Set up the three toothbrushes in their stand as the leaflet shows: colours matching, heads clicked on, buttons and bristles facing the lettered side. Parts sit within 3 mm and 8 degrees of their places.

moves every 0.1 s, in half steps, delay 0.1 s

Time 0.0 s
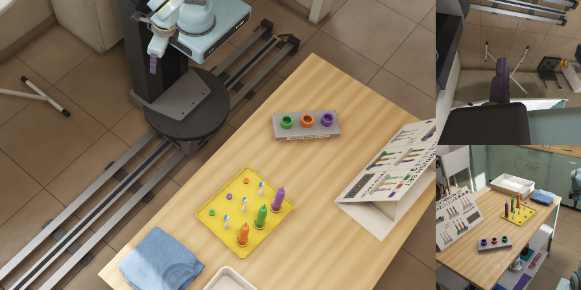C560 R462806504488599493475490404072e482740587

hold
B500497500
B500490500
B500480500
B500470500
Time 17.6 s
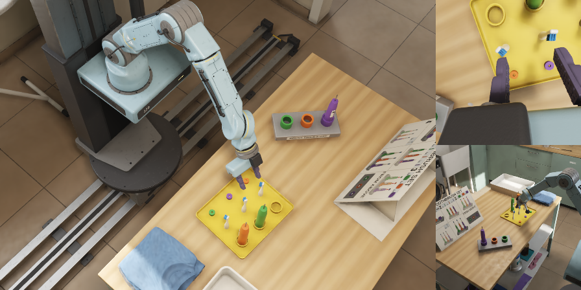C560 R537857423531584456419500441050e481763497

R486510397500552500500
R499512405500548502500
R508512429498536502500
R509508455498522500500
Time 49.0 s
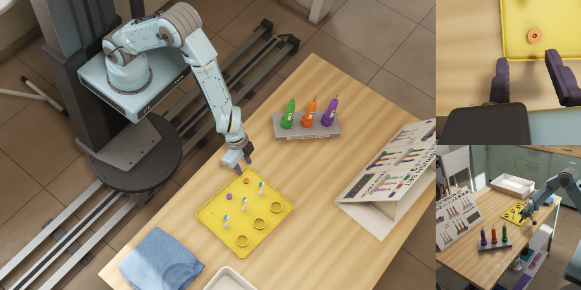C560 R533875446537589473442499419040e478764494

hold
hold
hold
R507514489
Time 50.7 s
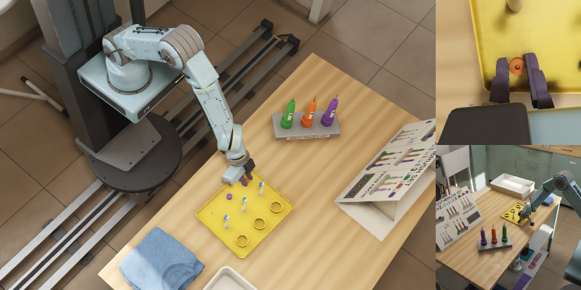C560 R535885437537589472441499419019e480773484

hold
hold
hold
R500490500
R500480500
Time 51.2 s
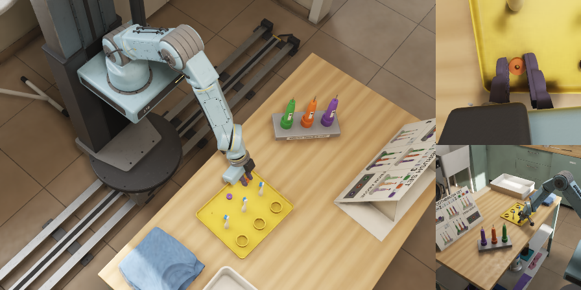C560 R535885437537589472441499419018e480773484

R502468502
R507460505e511476543
R523452523500496500500e523474562
R544448545500494500500e529476573
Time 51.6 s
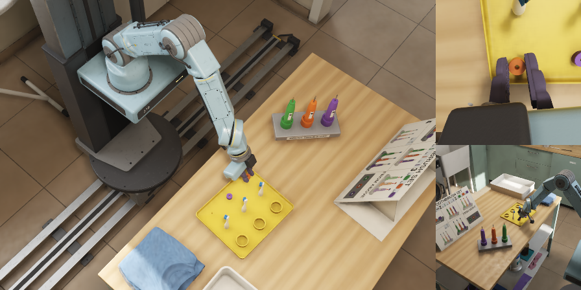C560 R536877439537589472441499419018e481769489

R555448556500494502500e531478579
R557450560500494502500e531482579
R560450561500494500500e527486579
R560450561498494500500
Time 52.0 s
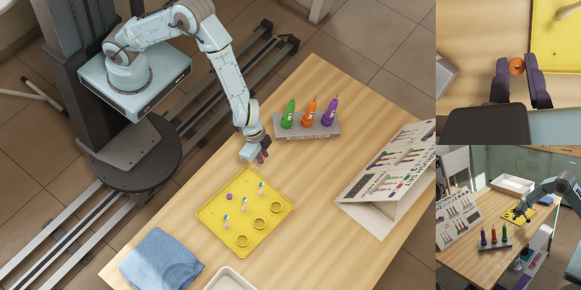C560 R548865451538589474445499416018e488764506

R560452561498492500500
R560452561500492500500
R559452559502494500500
R560450561500494500500
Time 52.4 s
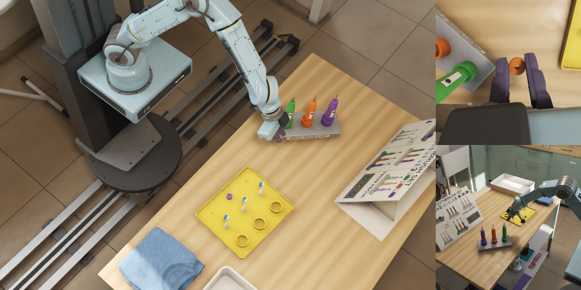C560 R562854465539589476450499413018e492762522

R560450561500494500500
R560450561500494500500
R559452559500492500500
R560452561500492500500
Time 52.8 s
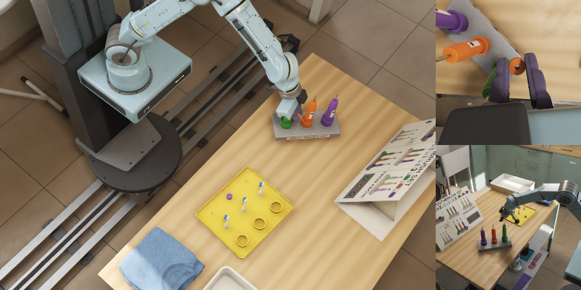C560 R575843478540589478454499411018e495762533

R557456558500494500500
R552462552500494498500e518514532
R537486538
R523508523500498500500
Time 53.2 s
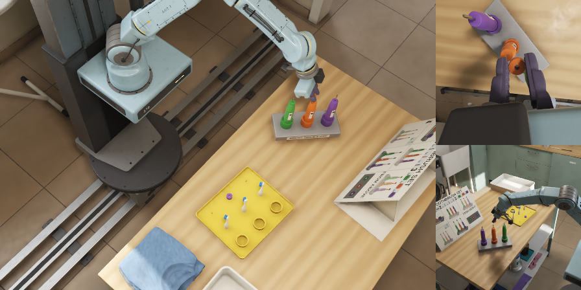C560 R587834491542589480459499409018e498764541

R511512509
R504504504
hold
hold
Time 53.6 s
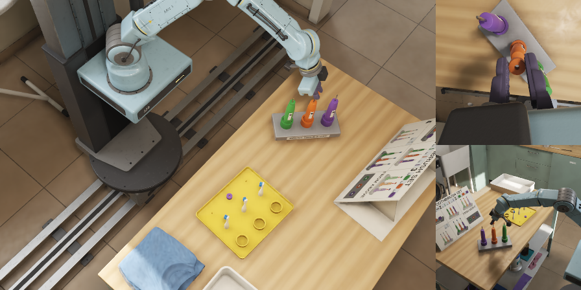C560 R589836493542589480459499409018e500766542

hold
R498504500
R498508500
R500510500
R500510500
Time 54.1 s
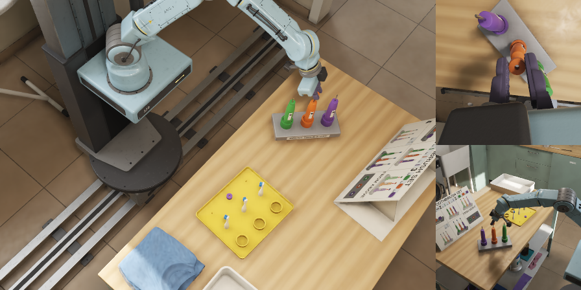C560 R589837493542589480459499409018e500766542

R500512500
R500512500
R500512500
R500510500
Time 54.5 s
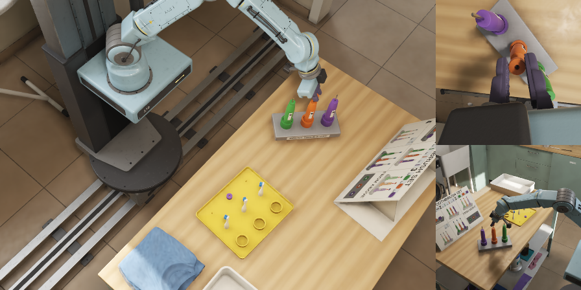C560 R589839493542589480459499409018e500767542

R500510500
R500510500
R500510500
R500510500
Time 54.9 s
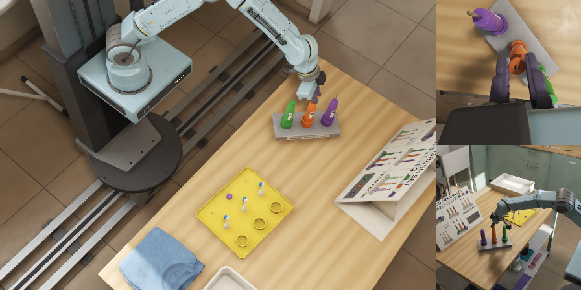C560 R589842493542589480459499409018e501768542

R500512500
R500512500
R500512500
R500512500
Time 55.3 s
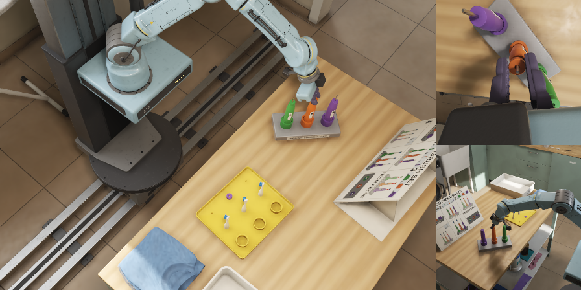C560 R589844493542589480459499409018e502768542

R500510500
hold
hold
hold
R500502500500500500517
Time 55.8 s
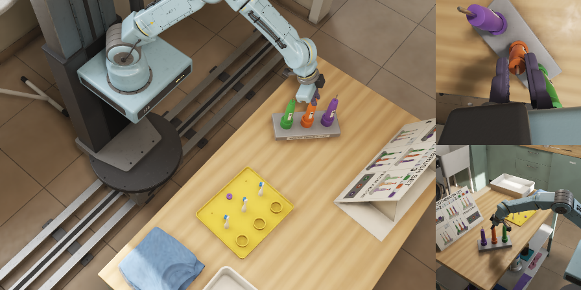C560 R589846493542589480459499409018e502769542

hold
hold
hold
hold
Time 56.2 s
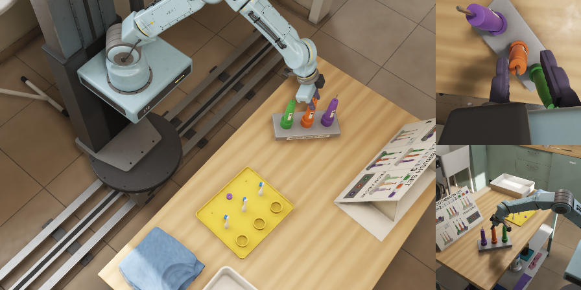C560 R589846493542589480459499409035e502769542

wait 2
R486490502
R470484500500502500500
R453486477500504500500
R444496452500506500505
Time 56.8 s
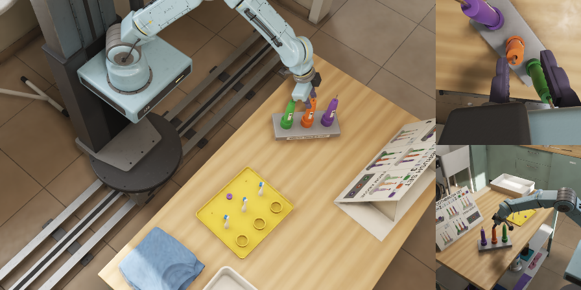C560 R585844492542589480458499409035e500766542

R442510432500508500500
R443524426500510500500
R447532424500510500500
R449534423500510500500
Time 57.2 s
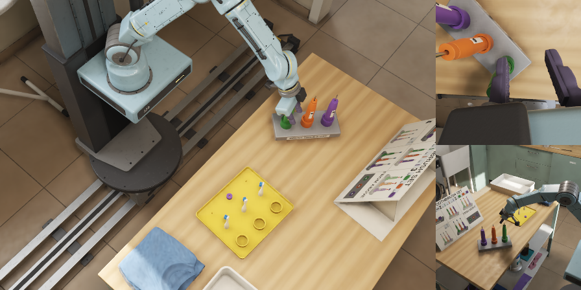C560 R572847477540589477452499412040e495762535

R446534422500510500500
R448534421500510500500e494506448
R447534424500510500500e492508447
R447534426500508500500e489506441
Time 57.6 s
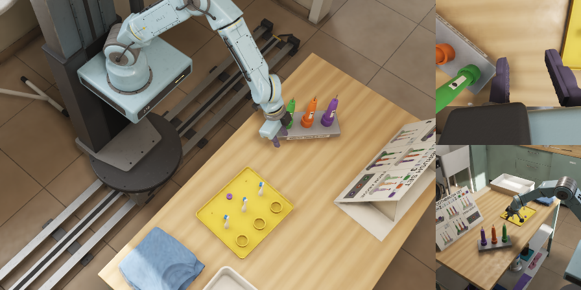C560 R560854460539588474446499416040e493762523

R441536426500510498500e485506439
R437536431500510498500e479506440
R432536439500510500500e473504439
R429538446500510500500
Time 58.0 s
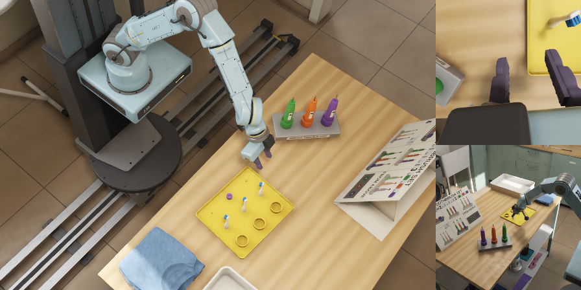C560 R547863444537588471440499420040e489764510

R424540453500510500500
R420540457500510500500
R423536463498508500500
R430534468498508500500
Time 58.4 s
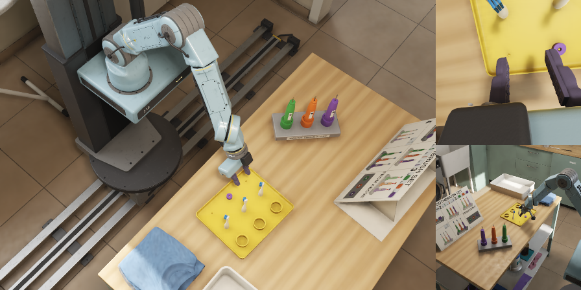C560 R530871434535588468434499425040e480764495

R447526476500506500500
R466518486
R483508494500502500500
hold
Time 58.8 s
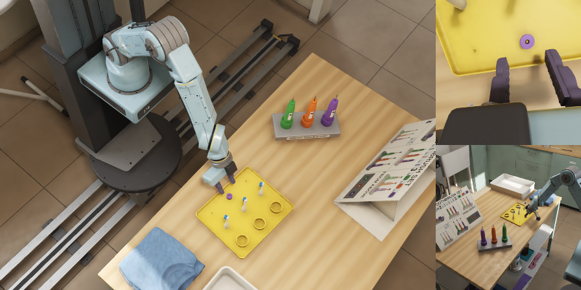C560 R519876429534588467431499427040e471765484

hold
hold
R503516490
R508532479500500500492
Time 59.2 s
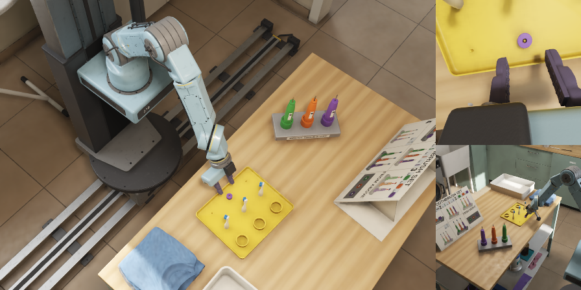C560 R519877429534588466431499428040e470765484

R511536473
R511530477500500500491
R508520483
R501510488
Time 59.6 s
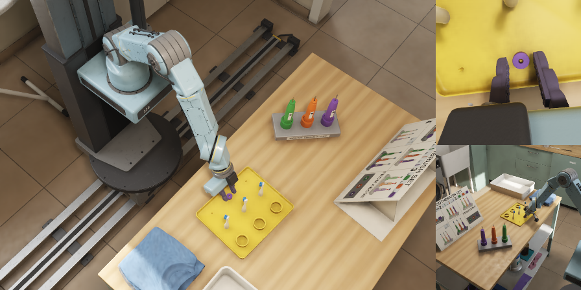C560 R521884424533588467431499428028e472772478

hold
hold
hold
R500500500500500500472
hold
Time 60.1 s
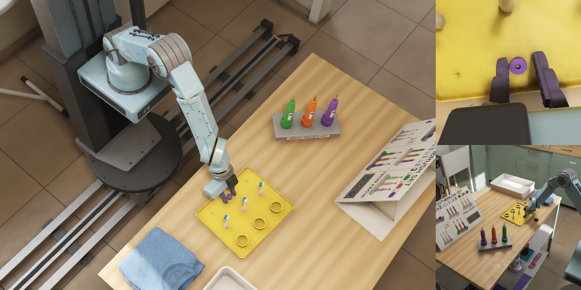C560 R521885423533588466431499428028e472773477

hold
hold
hold
hold
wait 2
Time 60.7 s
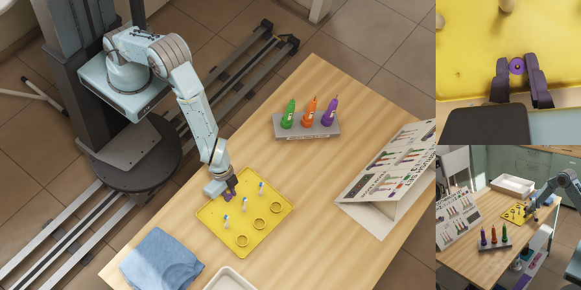C560 R521885423533588466431499428019e472773477

hold
hold
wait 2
R500490500
R502478500
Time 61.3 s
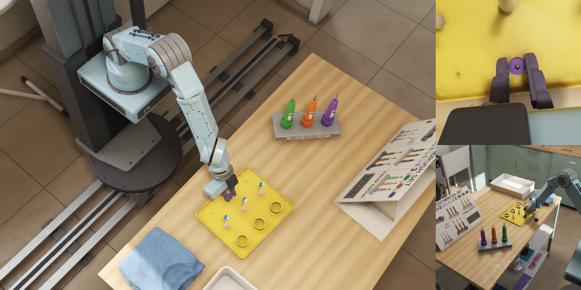C560 R521885423533588467431499428018e472773477

R504464504
R509456509
R532454529500496500500
R558458550500492500500
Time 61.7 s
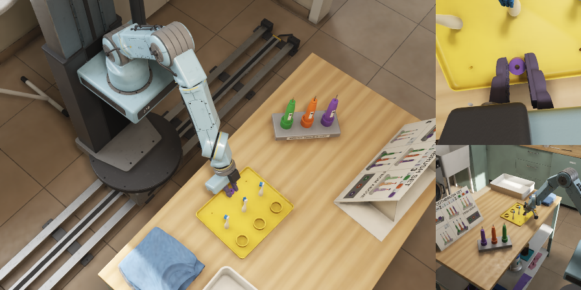C560 R523876424534588467431499428018e474769483

R572462560500492500500
R574460562500492500500
R576460562500490500500
R576462564500490500500
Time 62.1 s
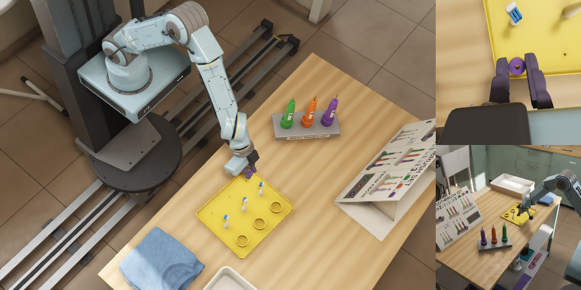C560 R539867438536588469436499423018e483765498

R574462564500492500500e541498576
R574460562500492500500
R576462564500492500500
R574462562500492500500
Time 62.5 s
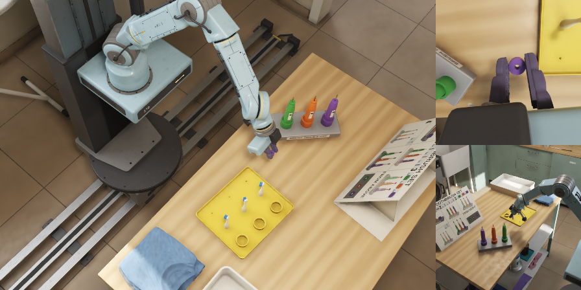C560 R556858452538588472441499419018e492764514

R576462564500490500500
R576462564500490500500
R574462562500492500500
R576460564500492500500
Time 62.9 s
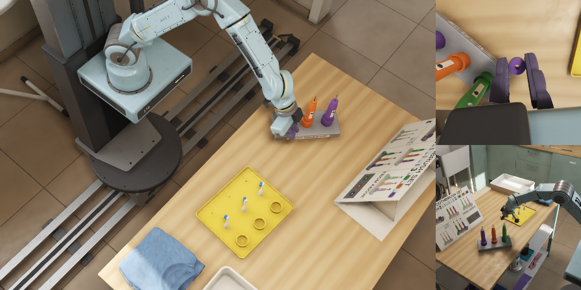C560 R572850466540588474447499415018e497766526

R576462564500490500500
R576462564500490500500e527526539
R574460562500492500500
R576462562500492500500
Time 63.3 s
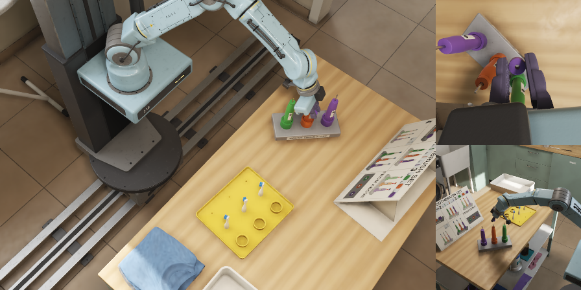C560 R589841480541588477453499412018e503770535

R573464558500492498500
R565472555500492498500
R547490541500494500500
R529510523
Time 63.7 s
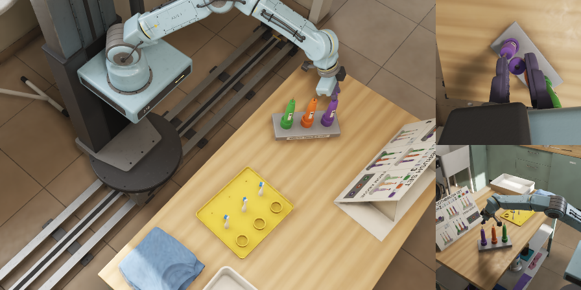C560 R604834493542588479458498409018e509777540

R513512511
R504504504
hold
hold
hold
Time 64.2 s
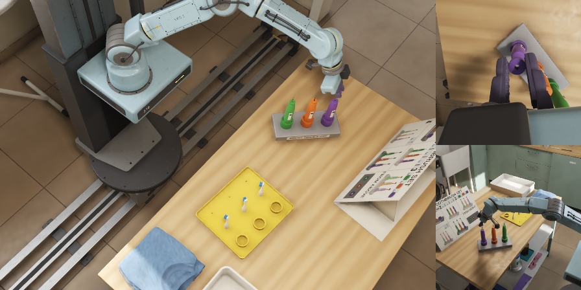C560 R607836495543588479459499409018e511781540

R498504500
R498508500
R500510500
R500510500
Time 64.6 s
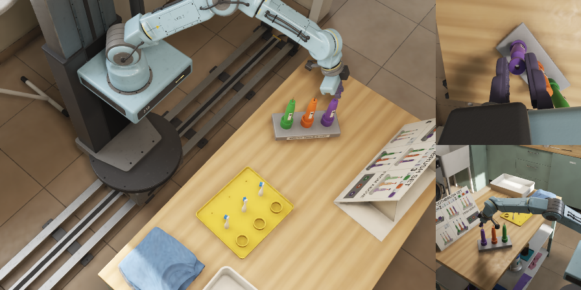C560 R607837495543588479459499409018e511780540

R500512500
R500512500
R500512500
R500512500
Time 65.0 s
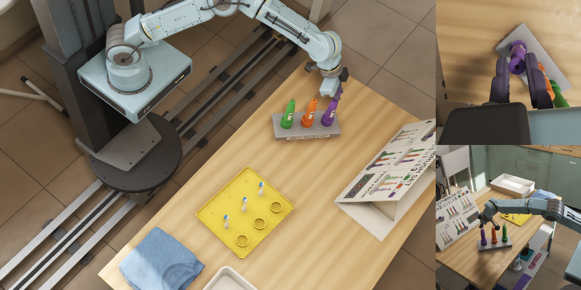C560 R607840495543588479459499409018e512781540

R500512500
R500512500
R500512500
R500510500
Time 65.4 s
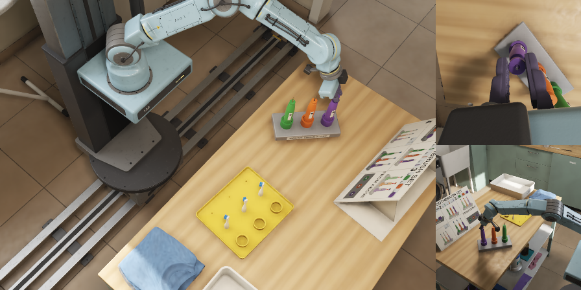C560 R607842495543588479459499409018e512782540

R500510500
R500512500
R500512500
R500510500
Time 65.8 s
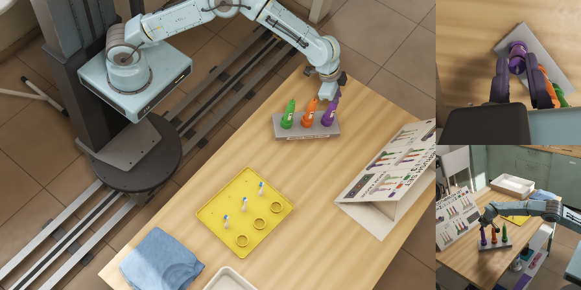C560 R607845495542588480459499409018e513782540

R500506500
hold
hold
R500500500500500500517
hold
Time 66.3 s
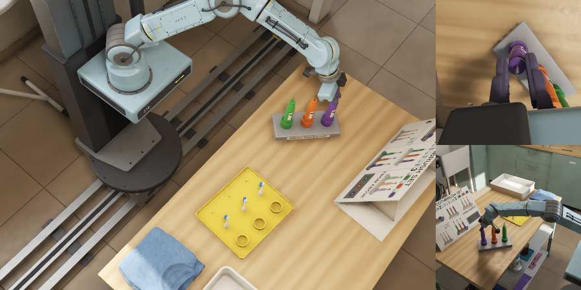C560 R607846495543588479459499409018e513783540

hold
hold
hold
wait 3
R486492500500502500500
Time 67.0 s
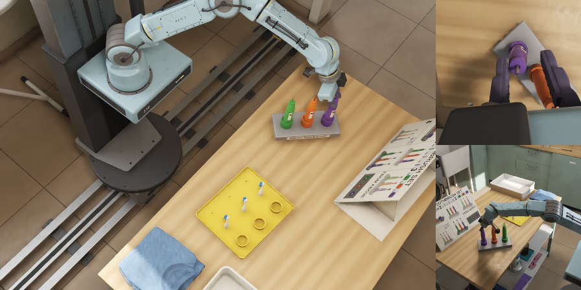C560 R607846495543588479459499409036e513783540

R469482496500504500500
R449466480500510498500
R437460461498516498500
R427470446498522500500e465458508
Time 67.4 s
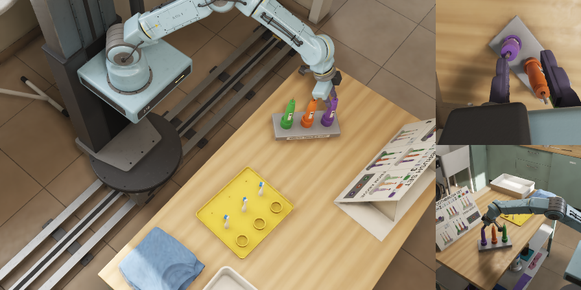C560 R600842493542588478455499411036e508776542

R424490438500526500500e472468505
R428514434500530498500
R431530430498534498500
R435542429498534498500
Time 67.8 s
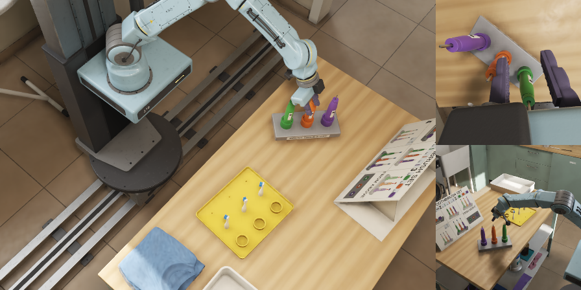C560 R584839480538587469439499421036e502769542

R437550429498534498500
R443554430496534498500
R448558432496536498500
R448562432498536500500
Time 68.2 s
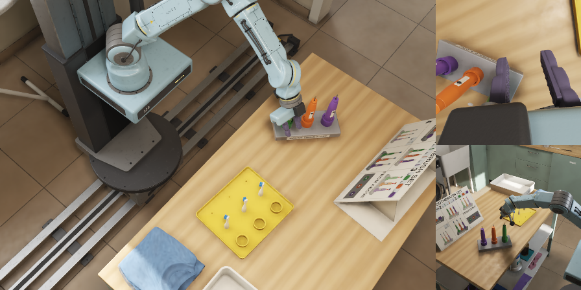C560 R570849464530586458420499440036e504771540

R448562432498534500500
R450562433496532498500
R450562433496534498500e536554478
R452560437498532498500e533556476
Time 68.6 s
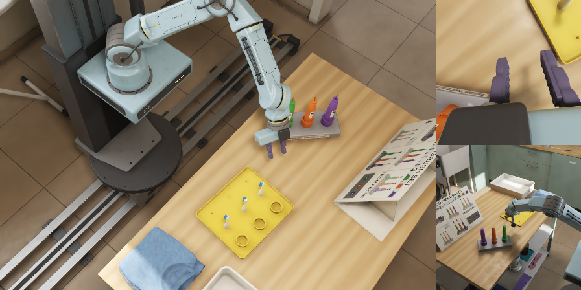C560 R559863449519584450407498462036e511780535

R457554443498528498500
R467540456498522498500
R479526472498516500500
R488514487
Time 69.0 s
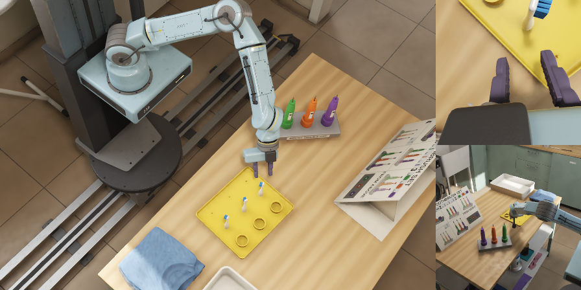C560 R549875436509583446401499483036e517791530

R496504496500502500500
hold
hold
R498512486
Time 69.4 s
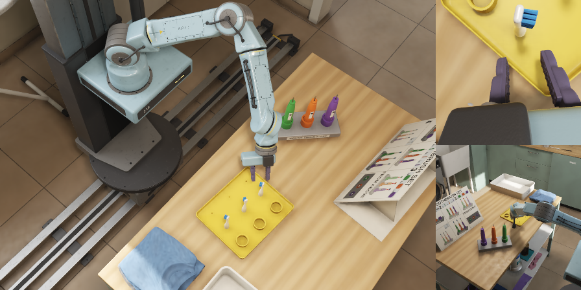C560 R548877435507583445401499486036e518793529

R496524470500498500492
R498530462
R498524462500500500490
R495516474
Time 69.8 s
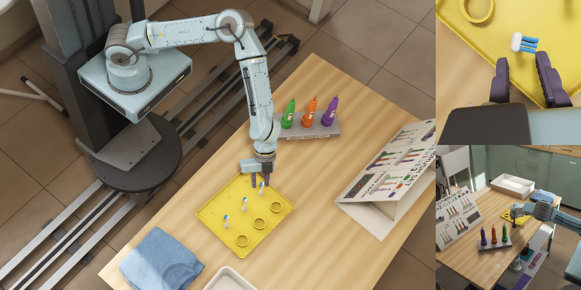C560 R547881429507583445401499486028e518795523

R494508487
R496502496
hold
hold
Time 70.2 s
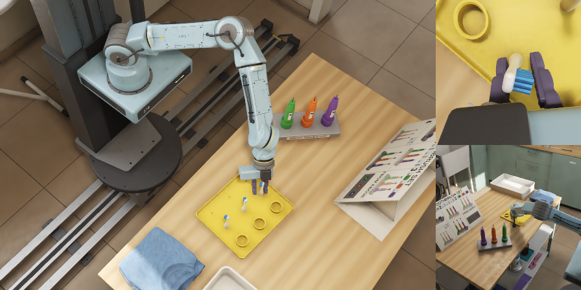C560 R546883426507583445401499486024e518797519

R500500500500500500476
hold
hold
hold
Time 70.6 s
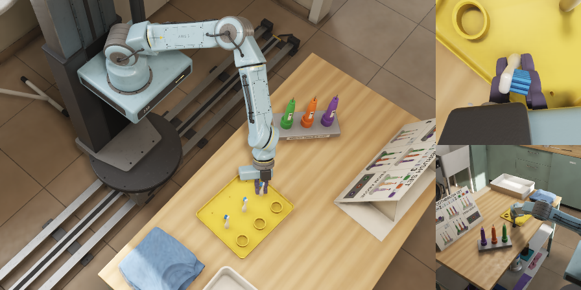C560 R546883426507583445401499486015e518797519

hold
hold
R500484500
R500466500
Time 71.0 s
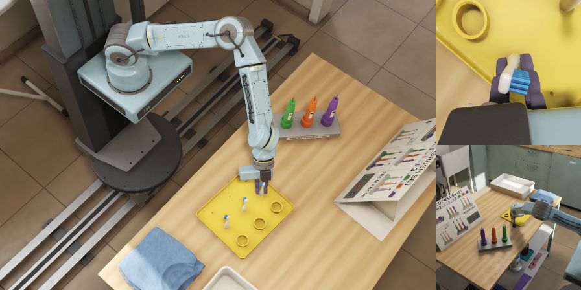C560 R546883426507583445401499486014e518797519

R505452505500496500500
R514446512500490500500
R532448534500470500500
R553452558500450500500
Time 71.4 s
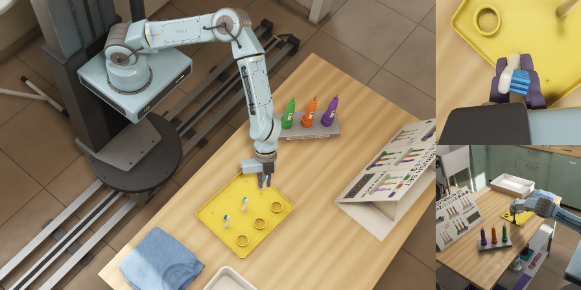C560 R548872428511583446402499479014e516791522

R563452569500442500500
R565452573500438500500
R565454575500436500500
R565452575500438500500
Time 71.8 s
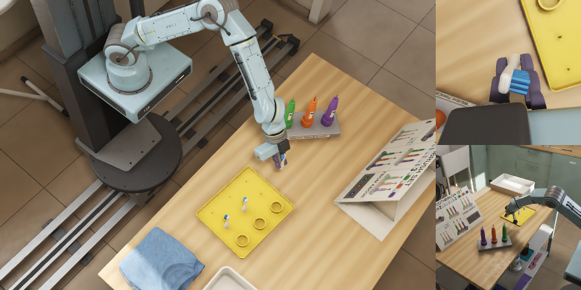C560 R562862443533583456421498439014e505775521

R565452575500438500500
R565452575500438498500
R563454575502438498500e473482475
R561454577502438500500e483492478
